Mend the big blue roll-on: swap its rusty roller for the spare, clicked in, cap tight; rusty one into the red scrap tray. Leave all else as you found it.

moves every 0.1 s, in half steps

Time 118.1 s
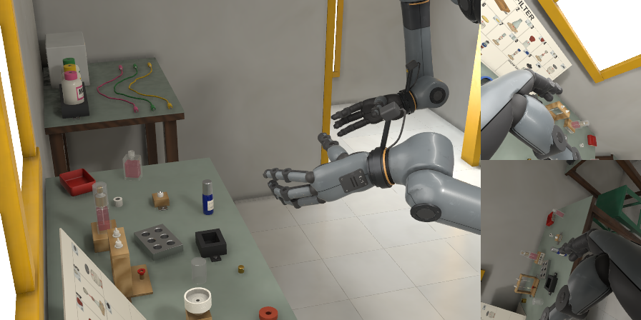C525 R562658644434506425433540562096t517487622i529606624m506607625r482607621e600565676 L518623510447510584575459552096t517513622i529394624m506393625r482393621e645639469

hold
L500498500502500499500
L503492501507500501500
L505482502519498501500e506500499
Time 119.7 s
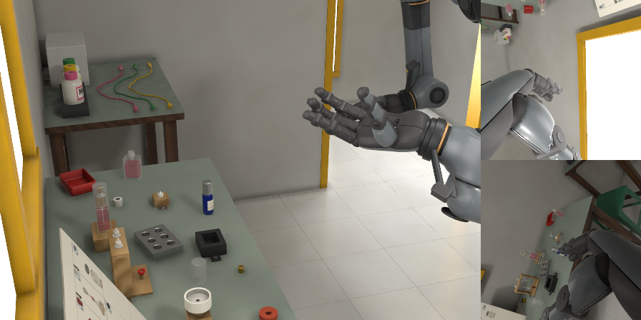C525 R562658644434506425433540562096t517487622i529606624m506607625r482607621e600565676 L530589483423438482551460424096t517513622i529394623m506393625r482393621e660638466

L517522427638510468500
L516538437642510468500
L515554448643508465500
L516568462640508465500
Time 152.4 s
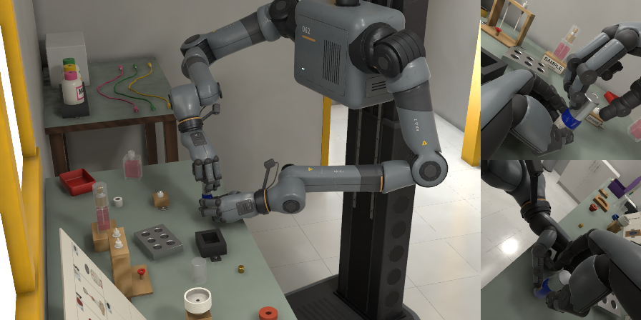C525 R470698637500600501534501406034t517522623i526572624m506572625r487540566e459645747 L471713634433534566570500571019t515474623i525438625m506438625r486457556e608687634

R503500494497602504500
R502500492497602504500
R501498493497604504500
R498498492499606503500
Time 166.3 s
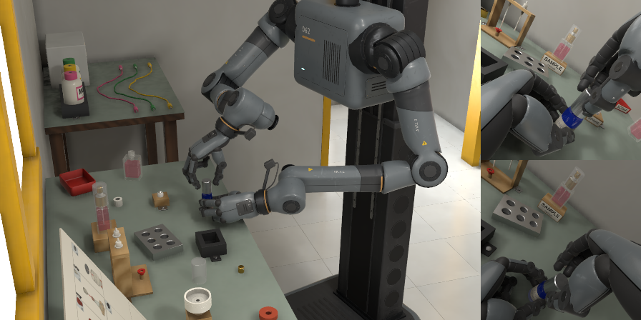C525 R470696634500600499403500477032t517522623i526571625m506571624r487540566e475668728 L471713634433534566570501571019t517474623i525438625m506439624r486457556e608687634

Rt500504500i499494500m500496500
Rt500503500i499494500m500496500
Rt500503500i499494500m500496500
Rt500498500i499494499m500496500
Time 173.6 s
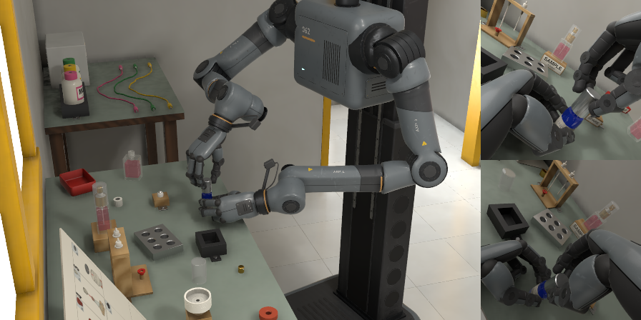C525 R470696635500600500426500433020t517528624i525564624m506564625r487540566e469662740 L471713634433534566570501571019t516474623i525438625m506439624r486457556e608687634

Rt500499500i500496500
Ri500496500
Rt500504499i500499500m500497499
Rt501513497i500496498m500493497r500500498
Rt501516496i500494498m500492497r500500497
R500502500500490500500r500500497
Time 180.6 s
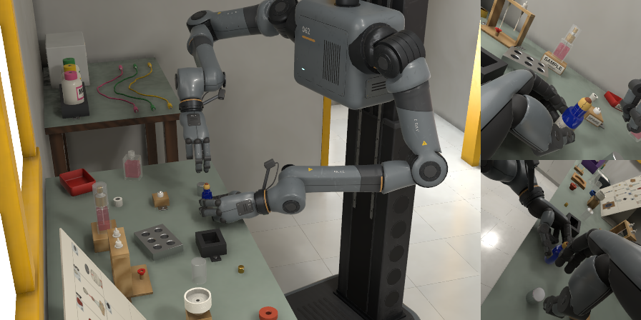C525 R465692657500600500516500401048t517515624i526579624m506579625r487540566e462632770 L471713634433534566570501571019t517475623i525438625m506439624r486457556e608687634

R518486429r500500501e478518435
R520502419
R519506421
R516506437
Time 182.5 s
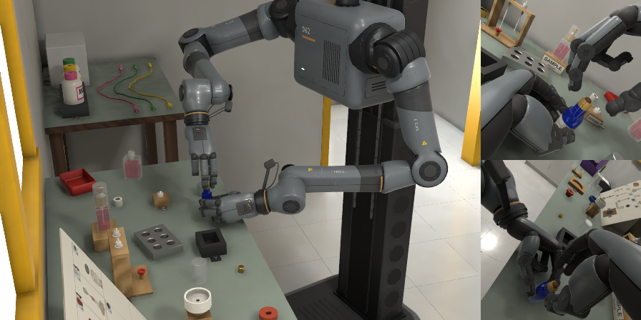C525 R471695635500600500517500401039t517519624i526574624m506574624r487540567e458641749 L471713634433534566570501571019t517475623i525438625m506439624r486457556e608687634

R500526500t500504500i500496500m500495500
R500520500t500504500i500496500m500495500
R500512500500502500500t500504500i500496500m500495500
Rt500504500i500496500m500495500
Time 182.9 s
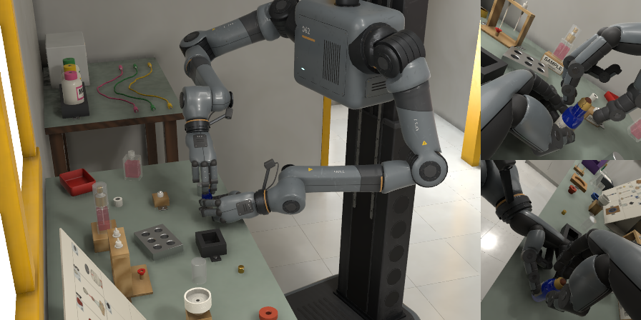C525 R471699635500600500516500401030t517523624i526570624m506568625r487540567e459643748 L471713634433534566570501571019t517475623i525438625m506439624r486457556e608687634

R497500499t500504500i500496500m500495500
Rt500505500i500496500m500495500
Rt500504500i500496500m500495500
Rt500505500i500496500m500495500
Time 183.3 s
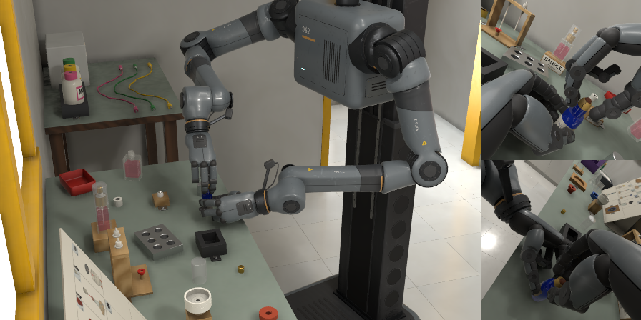C525 R470699635500600500516500401018t517529624i525564624m506561625r487540567e459643748 L471713634433534566570501571019t517475623i525438625m506439624r486457556e608687634

Rt500505500i500496500m500495500
Rt500505500i500496500m500495500
Rt500500499i500496501m500500499
Rt500500499i500496500
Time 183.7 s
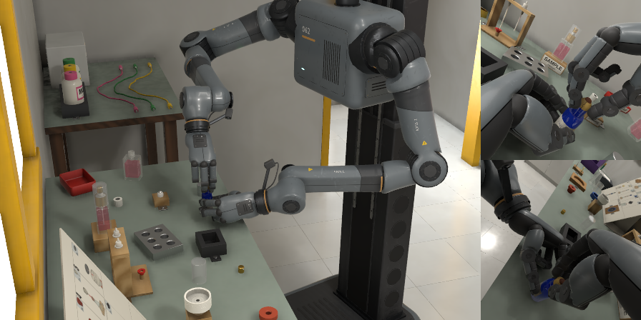C525 R470699635500600500516500401011t517531624i525559625m506558625r487540567e459643748 L471713634433534566570501571019t517475623i525438625m506439624r486457556e608687634

Ri499495500
R500500500i499494500
Rt500505499i500497499m500498499
Rt501514496i500494497m500494498r500500497
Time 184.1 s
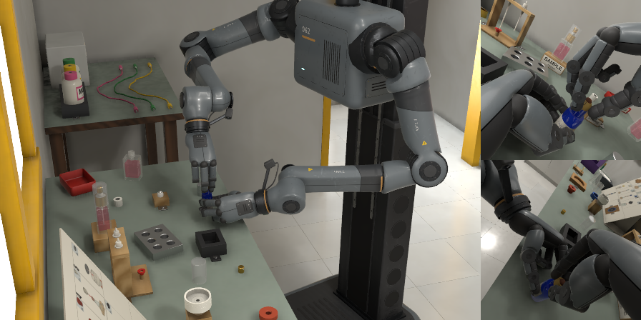C525 R471699635500600500516500401010t517531623i524556626m506559624r487540567e459643748 L471713634433534566570501571019t517475623i525438625m506439624r486457556e608687634

Rt502520493i499492495m500491496
Rt503521493i499490496m500490496r500500497
Rr500500497
R498496501m500489495r500500497
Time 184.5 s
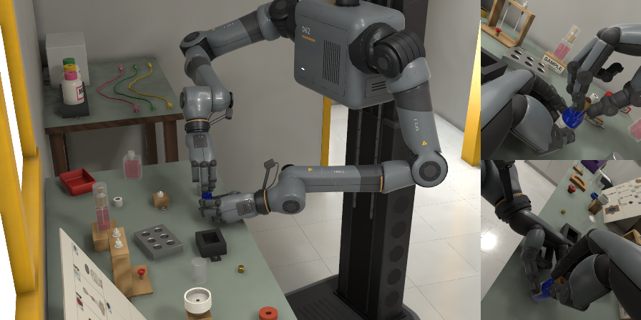C525 R471699635500600500516500401006t517534623i524555624m506559624r487540563e459643748 L471713634433534566570501571019t517475623i525438625m506439624r486457556e608687634

R498494501r500500497 L501508502
R499490498t503521492i499489495m500488494r500500497 L501510502
R499488498t503524490i499488494m500486493
R501484497t503527488i499487494m500485492r500501498 L502512499
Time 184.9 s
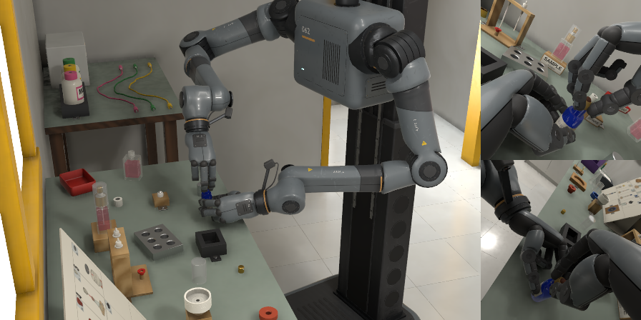C525 R470699635500600500516500401006t517534623i524554624m506559624r487540559e459643749 L471713634433533566570501571019t518475623i525438625m506440624r486457556e608687634

R502482499t504528487i499487494m500484491r500501498
R501484502m500484492 L503512501
R500494500t503521492i499491496m500487494r500501499 L502512499
R499494498t503518493i499492497m500488494
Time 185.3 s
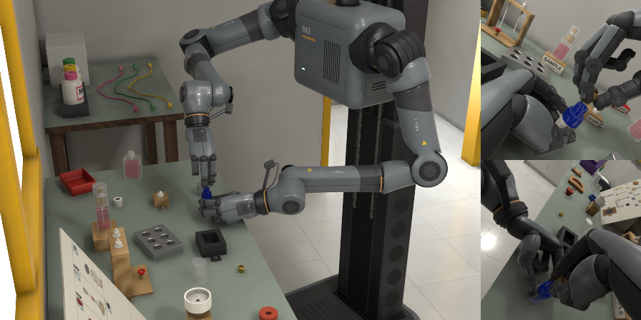C525 R471695635500600500516500401005t517535623i524554624m506559624r487542557e458641749 L471714634432533566570501571019t518475623i525438625m506440624r486457556e607687634

R499492498r500501499 L504510498
R499490498 L504508498
R499488498 L502506499
Lt505455478i497529485m500519490
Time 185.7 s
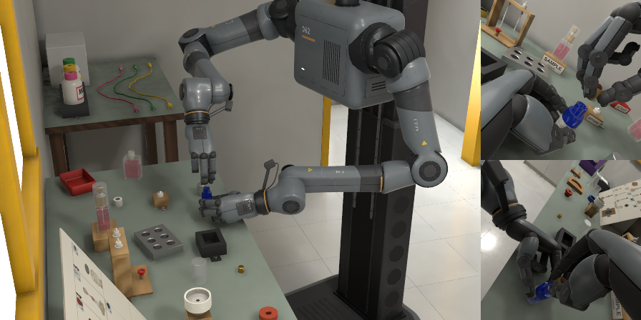C525 R471693635500600500516500401006t517535623i524555624m506559624r486543556e458640749 L471713634433533566570501571019t517475623i525438625m506440624r486457556e608687634

R500496500
L502506499
hold
R497500499t501516495i499492497m500490496 L502506499
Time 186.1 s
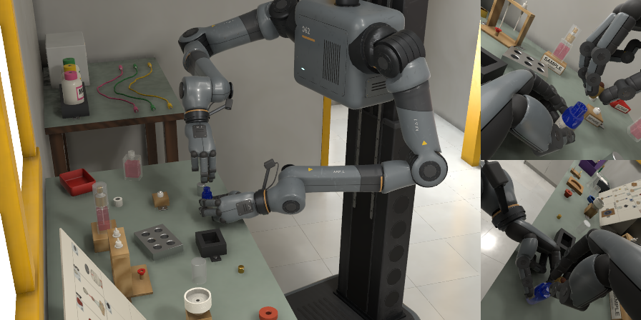C525 R471692635500600500516500401006t517535623i524555624m506559624r486543556e458640749 L471713634433534566570501571019t517475623i525438625m506440624r486457556e608687634

R490490503496506502500t501513496i500494498m500492497
R478480510489514506500t500510497i500495498m500493497
R455486522476530511500t500509497i500496499m500494497
R436498533465546515500t500508498i500497499
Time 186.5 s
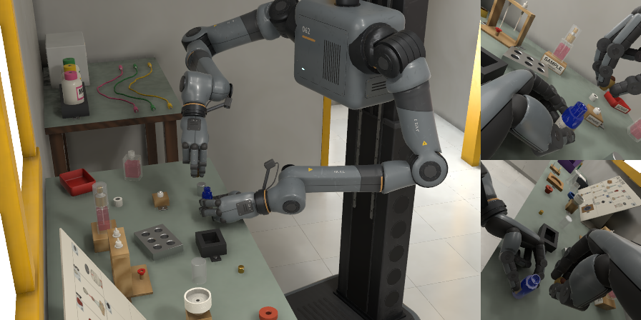C525 R463689638493599488499488401007t517534623i524555624m506559625r486543556e459641756 L471713634433533566570501571019t517475623i525438625m506440624r486457556e608687634

R428502539459552518500m500493497
R429502536459554518500
R430504534459554518500t501510497
R428506535459554518500 L502506499
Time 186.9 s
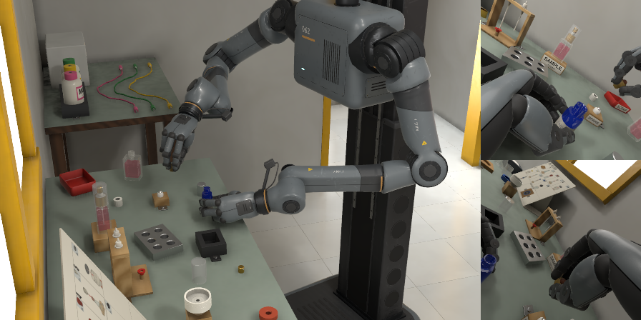C525 R447689645473590466466458416007t517533623i524555624m506559624r486543556e475658771 L471713634433534566570501571019t517475623i525438625m506440624r486457556e608687634

R421506539466556512500
R413506541470560503500t501509497
R406504540474562494500
R402504542476564486500
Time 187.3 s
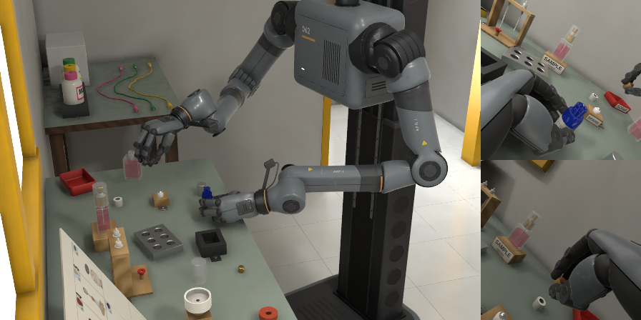C525 R430689653459583462438444445007t517533623i524555624m506559624r486543556e493676769 L471713634433534566570501571019t516475623i525438625m506440624r486457556e608687634

R399502541477566483500m500494497
R401504540480566484500t500508498i500498499
R403502539484564484500
R403500535488566482500e477506412
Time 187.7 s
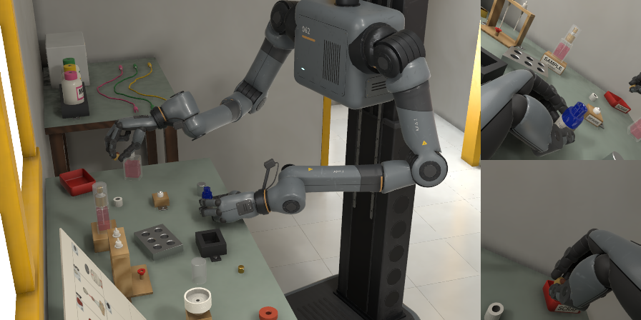C525 R405689663454584472413450495007t517533623i524555624m506558624r486543556e498683754 L471713634433534566570501571019t516475623i525438625m506440624r486457556e608687634

R405500534493566479500e460492406
R406498533497566477500e450478400
R406498533497566477500e442460397
R411504533497564479500e438446402
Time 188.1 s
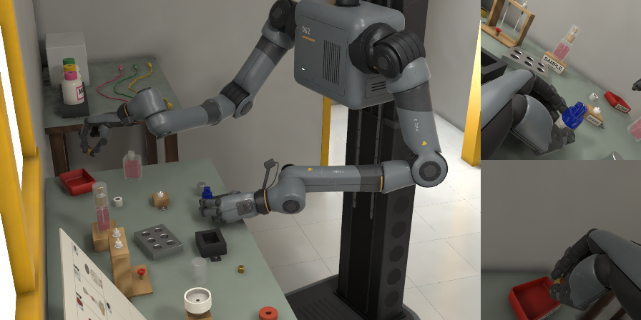C525 R387690670459590488413465534007t517533623i524555624m506558624r486543556e487678733 L471713634433534566570501571019t516475623i525438625m506440624r486457556e608687634

R431530524499550482500
R452556517500534488500
R476564511499518494500
R493556504
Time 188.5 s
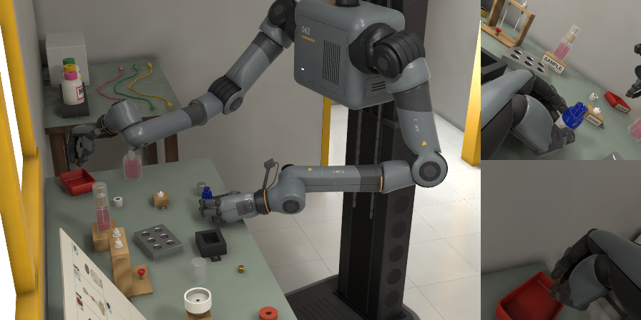C525 R376701675466594497422474558007t517533623i524555624m506558624r486543556e480670721 L471713634433534566570501571019t517475623i525439625m506440624r486457556e608687634

R500532500t500507498i500499500
Rt500505499m500495498
hold
Ri500499500r500500501
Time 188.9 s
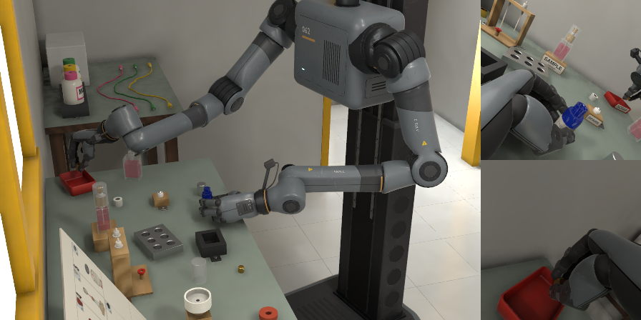C525 R376704675466594497422474557008t517533623i524555624m506558624r486543556e480671721 L471713634433534566570501571019t516475623i525438625m506440624r486457556e608687634

R499502498
R496510497
R494518497
R493526495
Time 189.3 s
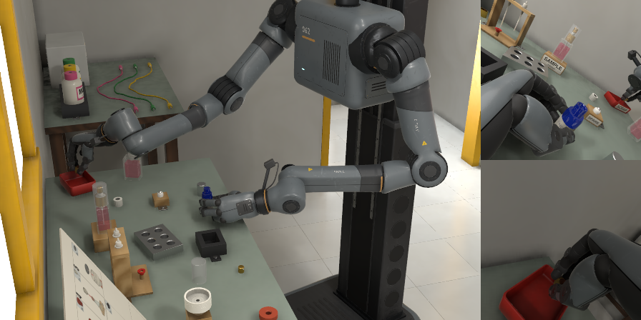C525 R375706675466594497422474557008t517533623i524555624m506559624r486543557e480670721 L471713634433534566570501571019t517475623i525438625m506440624r486457556e608687634

R494532494501502502500
R497532495
R499524498500500500500
R500516500
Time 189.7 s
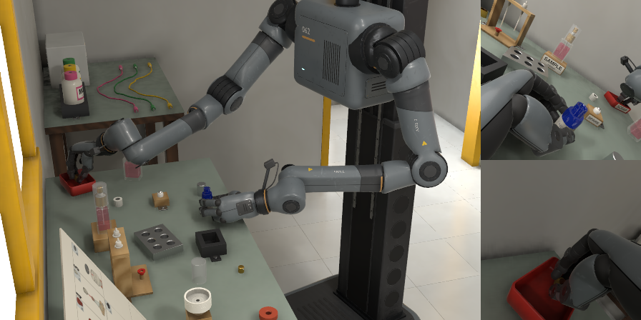C525 R374712674466594498423473558008t517533623i524555624m506559624r486543557e480669718 L471713634433534566570501571019t516475623i525439625m506440624r486457556e608687634

R500512500
R500508500
hold
hold
R498500501t500503499i500500499m500498499
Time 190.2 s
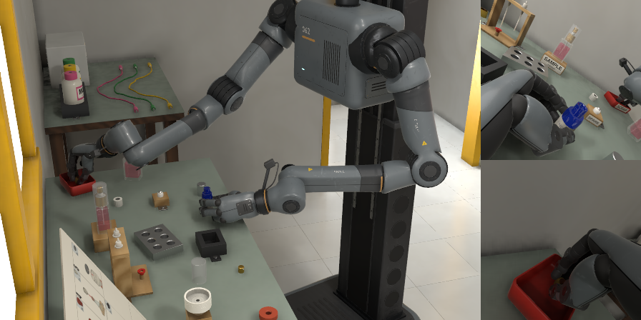C525 R375714674466594498423473558008t517533623i524555624m506559624r486543557e480669718 L471713634433534566570501571019t516475623i525438625m506440624r486457556e608687634

Rt501500500i500499500m500499500
Rt500499500i500501500m500501500
Rt500498500i500502500m500502500
Rt500498500i500503500m500502500
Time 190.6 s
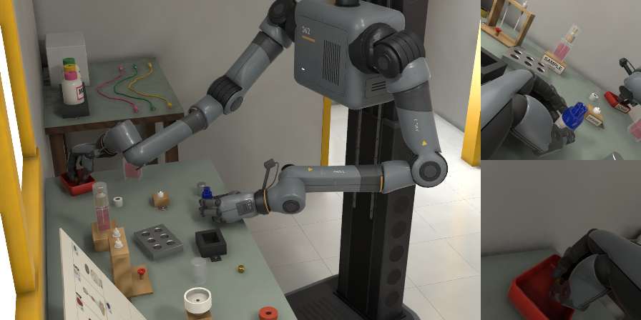C525 R374714674466594498423473558011t517531624i524556624m506560625r486543557e480669718 L471713634433534566570501571019t516475623i525439625m506440624r486457556e608687634

R500498500t500497500i500504500m500503500
R500484500t500494500i501510500m500506500r500499503
R500468500t500496500r500499505
R500450500t500499500r500499505
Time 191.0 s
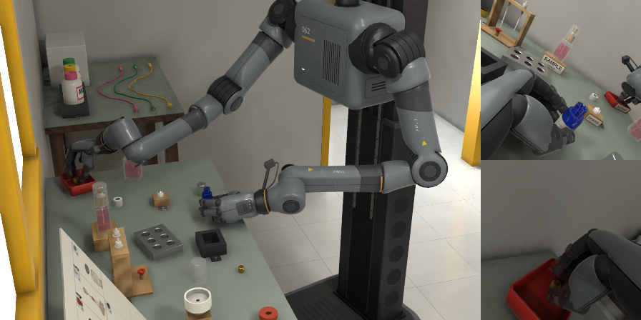C525 R374711674466594498423473558021t517527624i525563624m506565625r487542559e480669719 L471713634433534566570501571019t516475623i525439625m506440624r486457556e608687634

R500438500r500499505
R500444500r500499505
R500460500
R499480498
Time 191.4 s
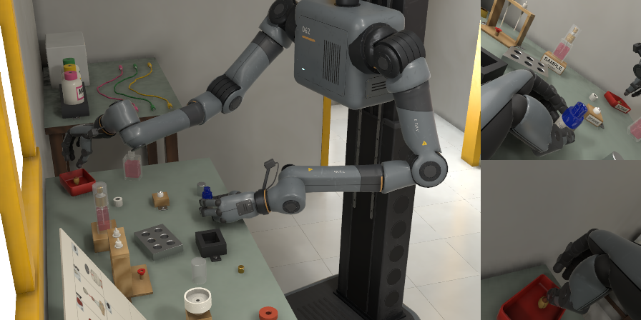C525 R375698674466594498423473558024t517527624i525567624m506567625r487540566e479669720 L471713634433534566570501571019t516475623i525438625m506440624r486457556e608687634

hold
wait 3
R500500500
R501500497t500499500i500502501
Rt499491502i501511503m500492494
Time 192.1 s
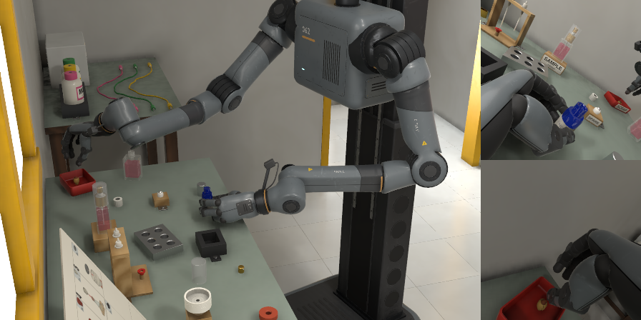C525 R375698674466594498423473558024t517527624i525568625m506567625r487540567e479669720 L471713634433534566570501571019t516475623i525438625m506440624r486457556e608687634

Rt499477502i502525503m500479477
Rt500467499i503531499m500478462
Rt501471496i503525496m500488462
Rt501482496m500498479
